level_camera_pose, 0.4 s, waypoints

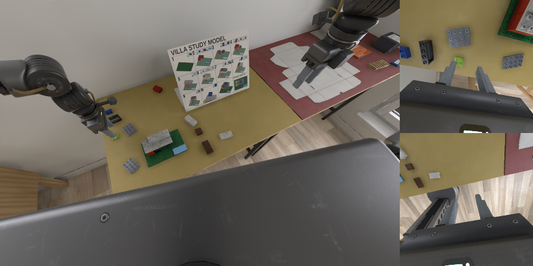R 328 311 347, -1 100 0, 90 1 44, 42. L -392 535 294, 1 100 -1, 43 -1 -90, 48. Camera 626, 0 89 46, 100 0 0
R582578337499600500590501544042 L402634323501600499543499410048

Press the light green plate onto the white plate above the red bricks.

L395642326501600500542499409048
